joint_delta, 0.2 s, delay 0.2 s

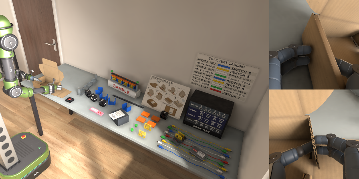R joints 1 -13 84 79 -52 11, 522 -115 28, 87 18 -47, 19 -98 -3, 0, tips 0 -6 127, 12 7 130, -12 9 130. L joints 11 -13 84 83 -75 23, 476 110 29, 71 -43 -56, -26 -90 36, 12, tips 0 16 130, 12 -13 130, -12 -14 130. Torso joints 708. Base. Camera -584 -1607 1143, 74 41 -54, 52 -85 7

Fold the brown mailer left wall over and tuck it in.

R498498484532507454500t500513489i500489493m500488493 L506506479505486472498t500500499i500499500m500499500 T498 B500500500
